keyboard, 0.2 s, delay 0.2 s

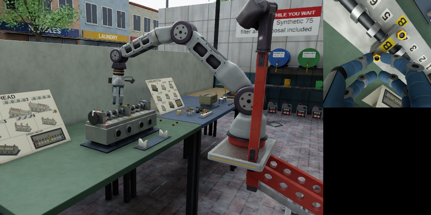R -242 242 1313, -6 100 -2, 25 -1 -97, 9, tips 18 -12 147, 18 13 146, -18 10 145, -18 -8 145. Base. Camera 441, 0 20 98, 100 -2 0

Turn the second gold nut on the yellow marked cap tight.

> r1 w7 e22 x9
